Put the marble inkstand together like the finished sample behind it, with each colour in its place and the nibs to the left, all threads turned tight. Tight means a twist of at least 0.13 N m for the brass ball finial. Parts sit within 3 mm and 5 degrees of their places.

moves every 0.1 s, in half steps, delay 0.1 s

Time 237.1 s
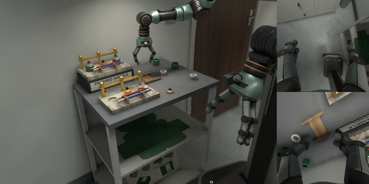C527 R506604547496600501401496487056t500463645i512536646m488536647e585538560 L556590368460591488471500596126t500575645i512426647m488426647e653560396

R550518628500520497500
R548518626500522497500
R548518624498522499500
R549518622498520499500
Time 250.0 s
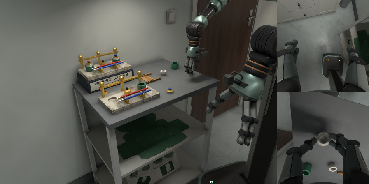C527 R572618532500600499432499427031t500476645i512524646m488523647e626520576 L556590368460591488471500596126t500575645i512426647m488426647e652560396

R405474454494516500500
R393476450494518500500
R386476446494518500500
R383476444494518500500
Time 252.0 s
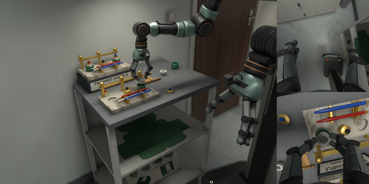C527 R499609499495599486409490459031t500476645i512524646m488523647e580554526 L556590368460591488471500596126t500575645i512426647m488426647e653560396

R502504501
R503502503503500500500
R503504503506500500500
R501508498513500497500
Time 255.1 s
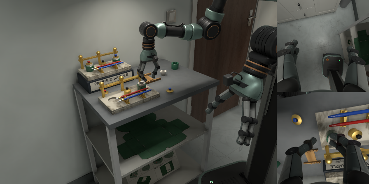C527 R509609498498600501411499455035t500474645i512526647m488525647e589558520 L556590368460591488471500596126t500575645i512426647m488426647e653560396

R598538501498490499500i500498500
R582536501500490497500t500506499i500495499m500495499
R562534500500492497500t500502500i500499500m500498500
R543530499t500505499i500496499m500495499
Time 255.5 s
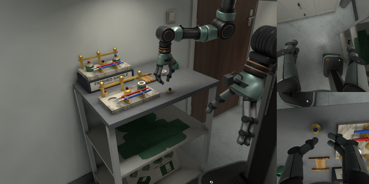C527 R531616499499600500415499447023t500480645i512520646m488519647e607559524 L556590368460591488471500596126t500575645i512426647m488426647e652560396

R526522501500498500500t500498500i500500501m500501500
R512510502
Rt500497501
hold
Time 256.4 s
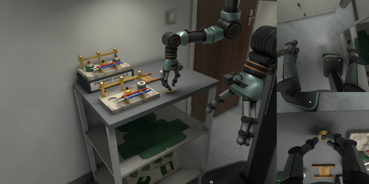C527 R537623498500600500416500445021t500480646i512518647m488518646e612559523 L556590368460591488471500596126t500575645i512426647m488426647e652560396

R500512500500500500500t500501500i500499500m500499500
Rt500504499i500497499m500497499
Rt500500501i500500501m500499501
Rt500502500i500499500m500499500
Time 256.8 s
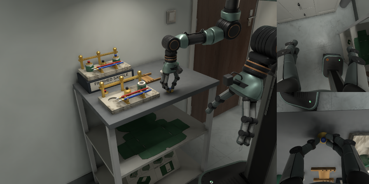C527 R537626498500600500416500445014t500484645i512515646m488515646e612559522 L556590368460591488471500596126t500575645i512426647m488426647e652560396

Rt500501501i500499501m500499501
Rt500504500i500496500m500496500
Rm500496500
Rt500504500i500495500m500495500
Rt500499500i500495500m500495500
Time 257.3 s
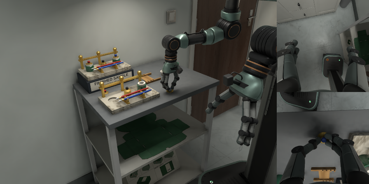C527 R537626498500600500416500445008t500487645i512512646m488513647e612559522 L556590368460591488471500596126t500575645i512426647m488426647e652560396

Rm500500499
Rt500501500i500499500m500498500
Rt500507498i500498499m500497499
Rt500511496i500496498m500494498
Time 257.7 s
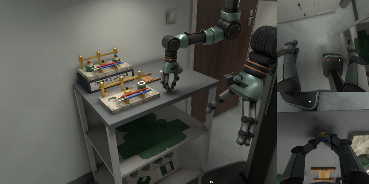C527 R537626498500600500416500445007t500486646i512508647m488511647e612559522 L556590368460591488471500596126t500575645i512426647m488426647e652560396

hold
Rt500508497i500495498m500493497
hold
hold
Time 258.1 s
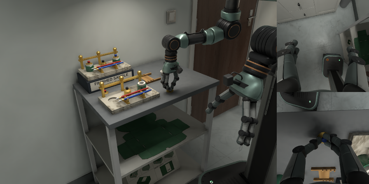C527 R537626498500600500416500445003t500490645i512508646m488511647e612559522 L556590368460591488471500596126t500575645i512426647m488426647e652560396

R502496501
R500482500
R493464499497500500500
R474452499495500503500
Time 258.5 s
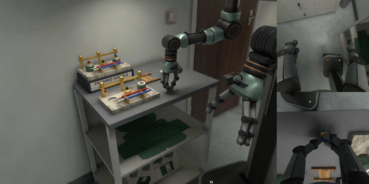C527 R537625499500600500416500445002t500490645i512507646m488511647e612559523 L556590368460591488471500596126t500575645i512426647m488426647e652560396

R453446503491502505500
R429446503488502505500m500492497
R414444503488502505500t500508497
R404448503486502507500
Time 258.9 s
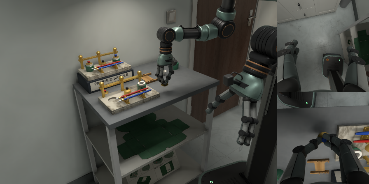C527 R528615498497600494416495446002t500490645i512507646m488511647e604558528 L556590368460591488471500596126t500575645i512426647m488426647e652560396

R404454503486502507500
R415472502486502507500i500495498
R426486501489502507500m500491497
R448504500493502505500t500509496
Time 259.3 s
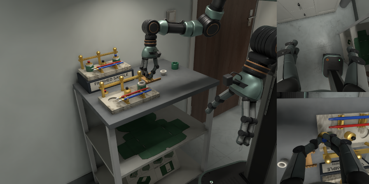C527 R510607499494599486416487448002t500490645i512507646m488511647e588555531 L555590368460591488471500596126t500575645i512426647m488426647e652560396

R466512500495500503500m500491496
R487510500i500495498m500490496
R497502500
hold
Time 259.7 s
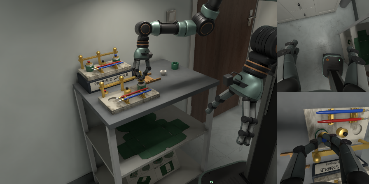C527 R500608499491598481416483449002t500490645i512507646m488510647e582554530 L556590368460591488471500596126t500575645i512426647m488426647e653560396

hold
hold
R504502498
R506504500501500498500
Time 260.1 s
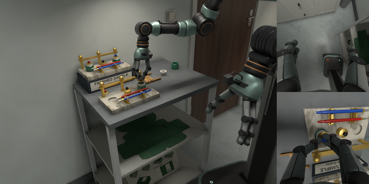C527 R500608499491598481416482449002t500490645i512507646m488510647e582554530 L556590368460591488471500596126t500575645i512426647m488426647e653560396

R506506500
R503504500
R503504500
R503502500
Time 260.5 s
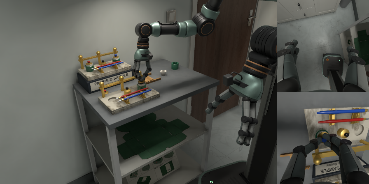C527 R500610499492598482416483449002t500490645i512507646m488510647e582554529 L556590368460591488471500596126t500575645i512426647m488426647e653560396

R503502503503500500500
R503502503506500500500
R500504497518500497500
R498506493529500493500
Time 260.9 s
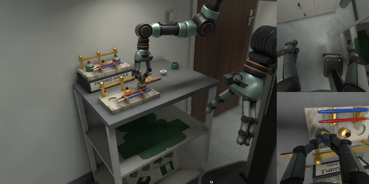C527 R500611499492598483416484449002t500490645i512507646m488510647e582554528 L556590368460591488471500596126t500575645i512426647m488426647e653560396

R499502492524500494500
R501500496
hold
hold
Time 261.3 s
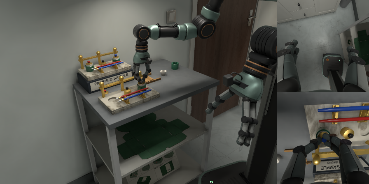C527 R500612498495600497415495447002t500490645i512507646m488510647e580555520 L556590368460591488471500596126t500575645i512426647m488426647e653560396

Rt500507497i500496498m500493497
Rt500502499i500499499m500497499
Rt500499500i500501500m500501500
Rt500498500i500502500m500502500
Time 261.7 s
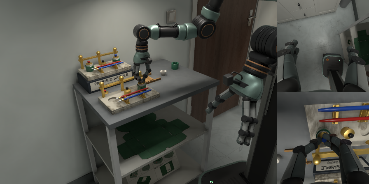C527 R500612498495600497415494447002t500490645i512507646m488511647e580555520 L556590368460591488471500596126t500575645i512426647m488426647e653560396

Rt500497500i500504500m500504500
Rt500496500i500505500m500505500
Rt500495500i500508501m500505500
hold
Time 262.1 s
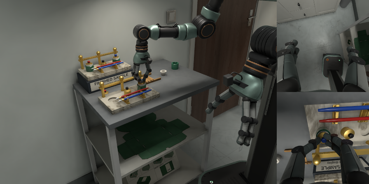C527 R500612498495600497415495447009t500486645i512510646m488514647e580555520 L556590368460591488471500596126t500575645i512426647m488426647e653560396

Rt500498500m500501500
hold
R502494501t500496500i500505500m500504500
R502478504t500487500i500513500m500512500
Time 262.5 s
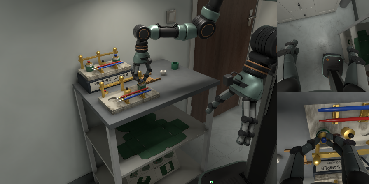C527 R500612498495600497415495447017t500483645i512516647m488517647e580555520 L556590368460591488471500596126t500575645i512426647m488426647e653560396

R505462512t500480500i500520500m500519500
R513450532500498500500
R520450554
R525454579500498500500
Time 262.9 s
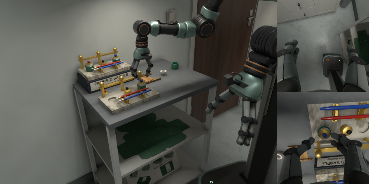C527 R500607500495600497415494447044t500469646i512530647m488529647e580554524 L556590368460591488471500596126t500575645i512426647m488426647e653560396

R531464597500498500500
R537488609
R538512613
R539528619
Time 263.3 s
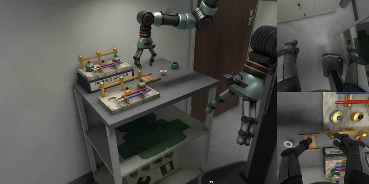C527 R506599519495600497416494446057t500462645i512536647m488536647e585548546 L556590368460591488471500596126t500575645i512426647m488426647e653560396

R539534619
R539536619500502500500
R538534613
R536530600
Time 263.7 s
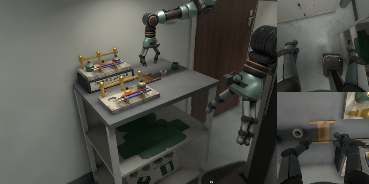C527 R514606544495600497416495446057t500462645i512536647m488536647e592533567 L556590368460591488471500596126t500575645i512426647m488426647e653560396

R530526585500502500500
R523520566
R517512545
R511506525
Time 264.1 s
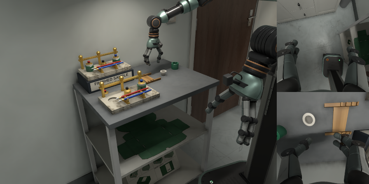C527 R520612562496600497415495447057t500462645i512536647m488536647e594522576 L556590368460591488471500596126t500575645i512426647m488426647e652560396

R505500507
hold
hold
hold
hold
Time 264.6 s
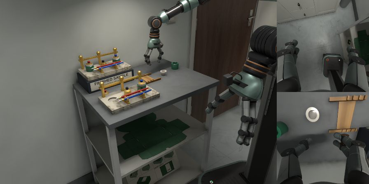C527 R520613565496600497415495447057t500462645i512536647m488536647e595521577 L556590368460591488471500596126t500575645i512426647m488426647e652560396

R504498495
hold
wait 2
B502501498
B507506493
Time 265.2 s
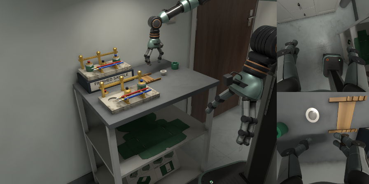C527 R521613565496600497415495447057t500462645i512536647m488536647e595521577 L556590368460591488471500596126t500575645i512426647m488426647e652560396

B515513485
B523520476
B531525469
R496496492 B539531462
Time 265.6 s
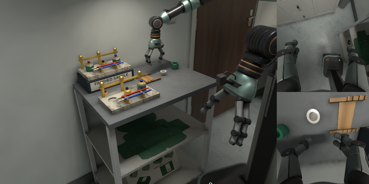C527 R522613565495600497413494450057t500462645i512536647m488536647e596521573 L549590367459591489475500597126t500575645i512426647m488426647e647560389

B545536456
B550539451
B554541447
B556542446
